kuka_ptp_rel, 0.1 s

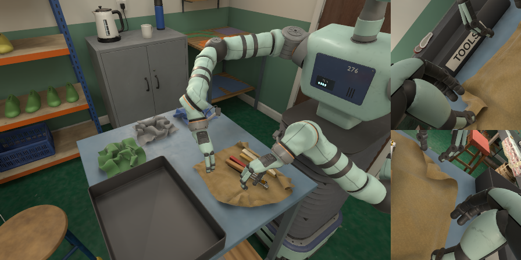R joints 89 47 -86 76 131 -52 -20, 583 -79 60, -9 1 -100, 36 93 -3, 48, tips 13 9 105, 18 69 105, 3 70 105. L joints 40 19 -31 115 36 -104 70, 528 59 60, 21 -4 -98, -96 17 -21, 25, tips 13 -20 105, 18 -57 105, 4 -58 105. Torso joints 202. Base. Camera 881 332 576, -42 -68 -60, -85 53 -1

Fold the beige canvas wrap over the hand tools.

R: PTP_REL {A1 -0.86, A2 -1.24, A3 1.41, A4 -2.68, A5 2.14, A6 -2.97, A7 -3.17}
R: GRIP(48.0)
L: PTP_REL {A1 -0.45, A2 -0.34, A3 -0.50, A4 -0.08, A5 -1.89, A6 0.17, A7 0.89}
